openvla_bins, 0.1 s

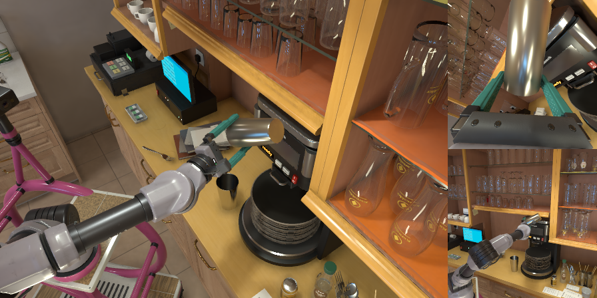R 44 -43 873, 62 -57 54, 43 82 37, 76. Camera 2062, -4 -71 -70

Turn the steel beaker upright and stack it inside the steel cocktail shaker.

125 130 138 142 107 137 210
